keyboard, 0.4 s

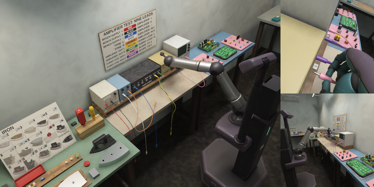R 205 1215 1702, -10 94 32, 78 -12 61, 0, tips 19 36 106, 19 56 108, 7 45 63, -10 43 56, -22 42 51. Base. Camera 2113, -4 65 76, 100 6 0

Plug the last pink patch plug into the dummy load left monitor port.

> a5 r1 w2
